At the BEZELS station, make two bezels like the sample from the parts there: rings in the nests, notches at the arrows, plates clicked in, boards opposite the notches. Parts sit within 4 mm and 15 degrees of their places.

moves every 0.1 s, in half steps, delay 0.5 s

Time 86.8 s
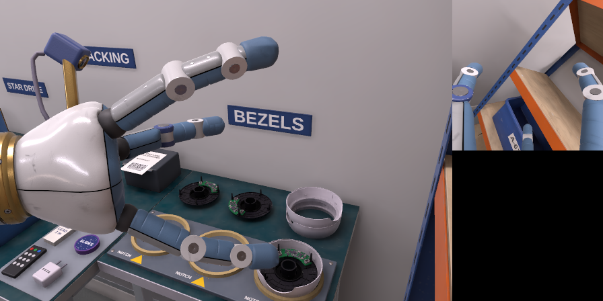C528 R502530314595506530530482407142t500418647i571541647m429541647e373490318

hold
B501496504
B505485513
B510471526
B515458537
B518450545
B520446549
B519447549
B517451545
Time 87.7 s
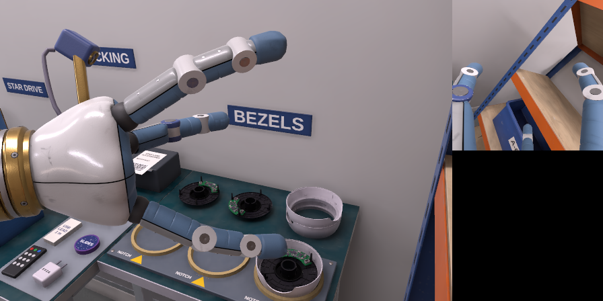C528 R505530317594506532533482407142t500418647i571541647m429541647e376490319

B514460537
B510472525
B505486513
hold
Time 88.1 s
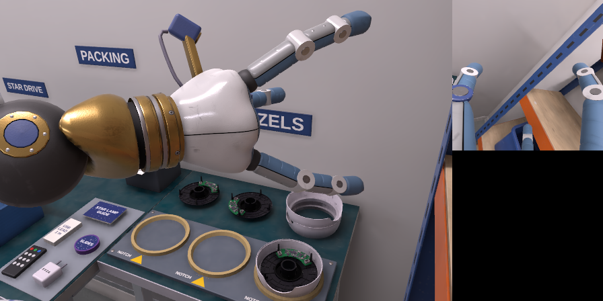C528 R524530337589506545545482413142t500418647i571541647m429541647e394490321

hold
hold
hold
hold
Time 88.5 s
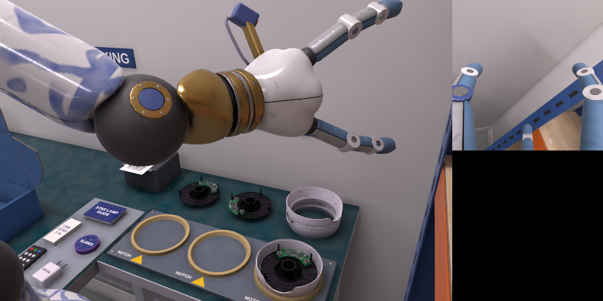C528 R536531353585507553553482417142t500418647i571541647m429541647e410490325

hold
R502514513492496503500
R506530530483490507500
R513554550472482512500
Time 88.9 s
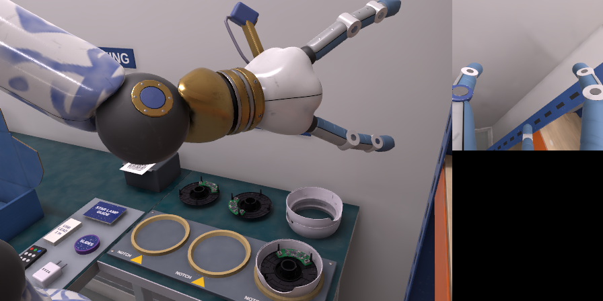C528 R536530354584506554554482418142t500418647i571541647m429541647e411490325

R516576567460476516500
R515592577450472516500
R513596581445470512500
R513600584440470505500
R508600585438470499500
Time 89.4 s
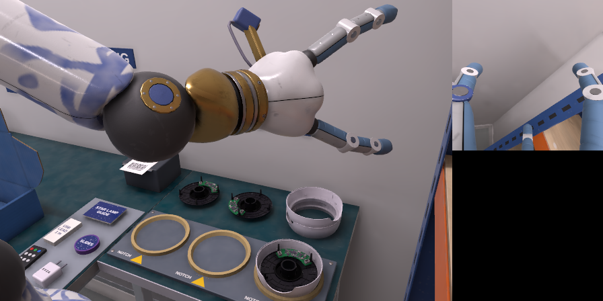C528 R536534357582512556557478421142t500418647i571541647m429541647e413490324

R500600583439470494500
R489600581444468490500
R475598576449464490500
R464594567453460489500
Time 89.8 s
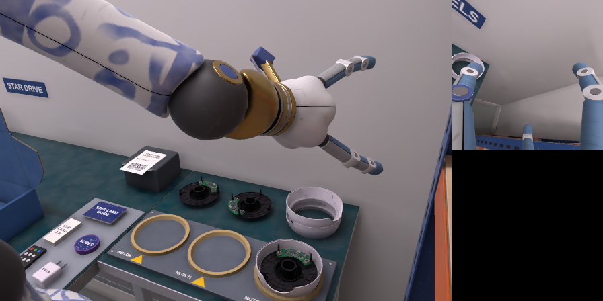C528 R539553373568541561574461445142t500418647i571541647m429541647e427489323

R458590559455452488500
R458588552456448490500
R462582544455448488500
R469572536456448487500
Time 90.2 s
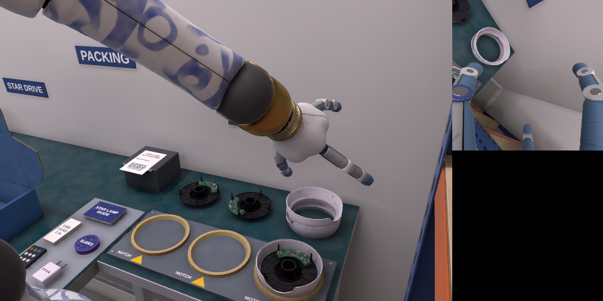C528 R540573388558562553580444479142t500418647i571541647m429541647e445491326

R477552526465460488500
R487532516477474492500
R491514509488486496500
hold
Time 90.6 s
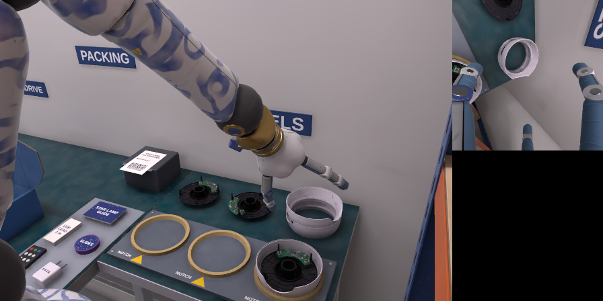C528 R532596404546576545571438532142t500418647i571541647m429541647e454495338

hold
hold
R508498504495498503500
R517494510489494508500
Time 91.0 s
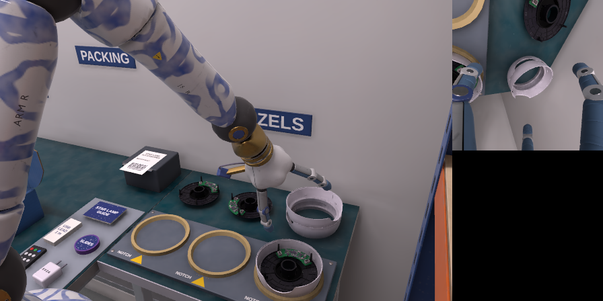C528 R527608410541583538553445565142t500418647i571541647m429541647e454500352

R528494519479486515500
R540496526471482521500
R548504530464478525500
R549512531464476528500
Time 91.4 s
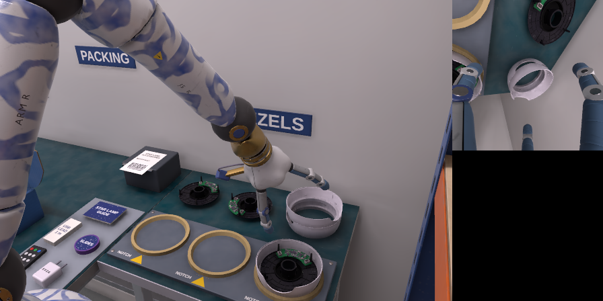C528 R526609410540584536550447568142t500418647i571541647m429541647e454500353

R547518528468476527500
R539520524474480526500
R527518518481486518500
R518514512490492510500
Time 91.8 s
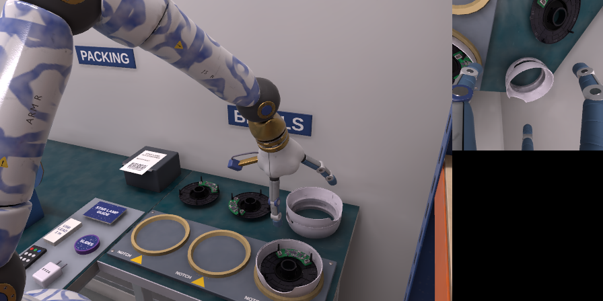C528 R530608413530591529548459577142t500418647i571541647m429541647e456506363

R507508507496496505500
hold
hold
hold
